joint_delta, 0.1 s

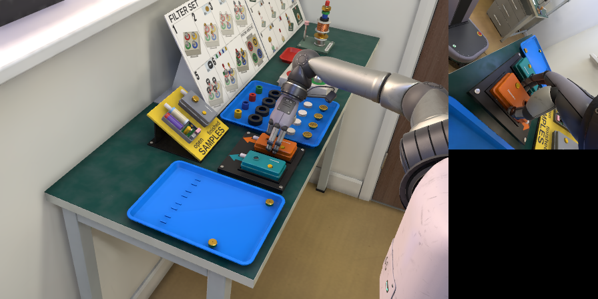R joints 143 106 38 75 -64 -88 -109, 336 -486 38, 16 -2 -99, 18 98 1, 45, tips 12 11 104, 20 68 105, 5 68 105, -8 36 47. Torso joints 728. Base. Camera 259 444 697, 17 -78 -60, -96 -26 6

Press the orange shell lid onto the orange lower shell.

R523499451484505517481485t502524495i499489499m500488498r500500500 B500500500
